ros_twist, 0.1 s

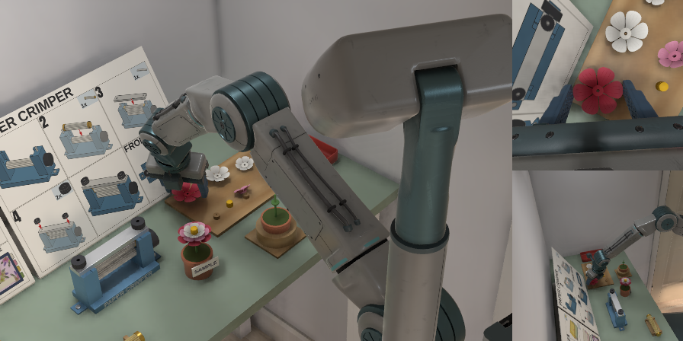R 745 -39 39, 26 -28 -92, -75 -66 -1, 65. Camera -467 574 1158, 66 -42 -62, -57 -82 -4

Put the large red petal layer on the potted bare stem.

twist: {linear: {x: -0.053, y: -0.021, z: 0.092}, angular: {x: 0.00, y: 0.00, z: 0.00}}
gripper: {position: 0.061}
